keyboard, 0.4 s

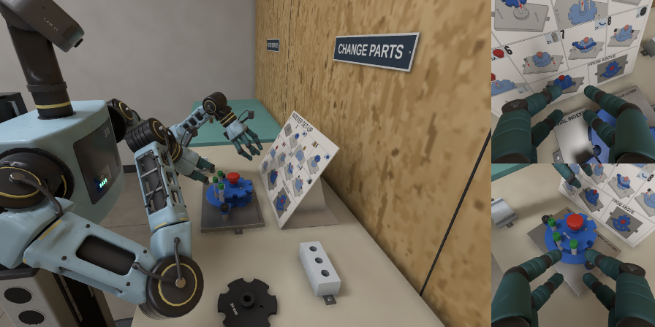R -129 344 644, 39 72 58, 82 1 -57, 27, tips 18 -22 131, 19 22 131, -19 21 132, -19 -21 132. L 27 362 840, 62 77 -17, -27 0 -96, 27, tips 19 21 131, 19 -22 131, -19 -21 131, -19 22 131. Base. Camera 1378, -1 44 90, 100 1 0

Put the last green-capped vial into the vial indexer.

R> a2 r4 s3
